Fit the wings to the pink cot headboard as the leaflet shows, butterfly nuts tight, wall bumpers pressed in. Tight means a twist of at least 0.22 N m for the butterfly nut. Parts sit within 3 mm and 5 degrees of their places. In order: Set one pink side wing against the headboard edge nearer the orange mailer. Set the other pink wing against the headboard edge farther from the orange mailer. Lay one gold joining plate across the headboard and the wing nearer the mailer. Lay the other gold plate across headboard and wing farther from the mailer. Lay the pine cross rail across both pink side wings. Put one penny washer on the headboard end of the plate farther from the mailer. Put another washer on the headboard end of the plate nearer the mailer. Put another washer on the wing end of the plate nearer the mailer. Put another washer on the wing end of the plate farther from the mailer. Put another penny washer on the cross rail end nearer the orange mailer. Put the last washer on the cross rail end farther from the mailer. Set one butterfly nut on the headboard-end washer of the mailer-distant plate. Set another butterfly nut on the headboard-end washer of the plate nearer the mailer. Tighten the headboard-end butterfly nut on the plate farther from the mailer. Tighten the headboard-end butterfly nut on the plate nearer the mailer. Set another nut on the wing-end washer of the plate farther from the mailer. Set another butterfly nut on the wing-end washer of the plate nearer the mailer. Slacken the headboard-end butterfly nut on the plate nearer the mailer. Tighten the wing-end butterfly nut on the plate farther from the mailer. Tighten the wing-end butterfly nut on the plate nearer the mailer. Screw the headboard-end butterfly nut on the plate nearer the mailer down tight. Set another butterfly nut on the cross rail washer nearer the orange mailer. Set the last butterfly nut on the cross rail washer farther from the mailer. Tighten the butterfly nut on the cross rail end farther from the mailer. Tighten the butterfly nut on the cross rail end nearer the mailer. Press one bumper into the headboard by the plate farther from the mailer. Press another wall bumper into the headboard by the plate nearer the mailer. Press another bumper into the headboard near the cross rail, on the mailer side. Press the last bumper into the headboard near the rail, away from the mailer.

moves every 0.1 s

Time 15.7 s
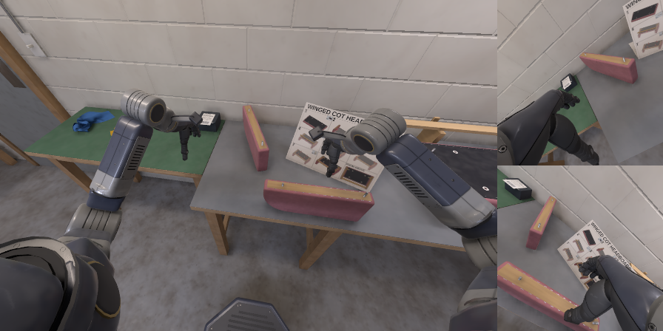C549 R563606350500600500516500599079t515500625i521594625m504594625r488595622l472596606e614582274 L453605370500600500484500401096t515512623i521394624m504394625r487393622l472396602e413604297

Le531518504
Le531515504
Le531513504
Le531511504
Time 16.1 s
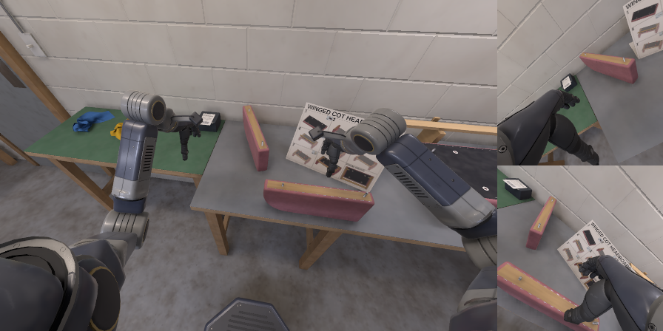C549 R563606350500600500516500599079t515500625i521594625m504594625r488595622l472596606e614582274 L453605370500600500484500401096t515512623i521394624m504394625r487393622l472396602e427612298

Le527508503
hold
L499500499
hold
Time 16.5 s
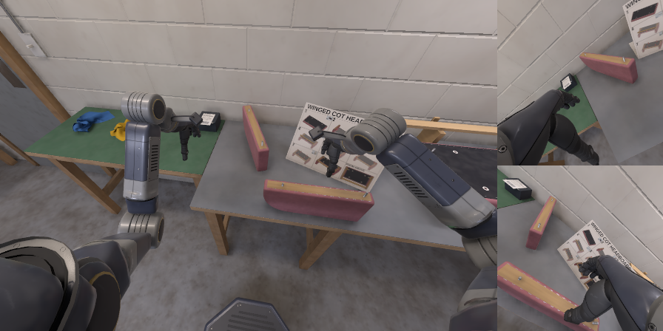C549 R563606350500600500516500599079t515500625i521594625m504594625r488595622l472596606e614582274 L452605370500600500484500401096t515512623i521394624m504394625r487393622l472396602e434614298

hold
hold
Re495508502
Re486524503
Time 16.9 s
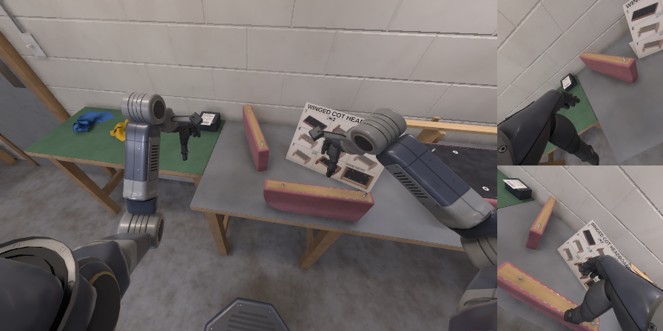C549 R563605350500600500516500599079t515500625i521594625m504594625r488595622l472596606e613584274 L452606370500600500484500401096t515512623i521394624m504394625r487393622l472396602e434614298

Re478534505 L500499499
Re474535505
Re472532505
Re471529505
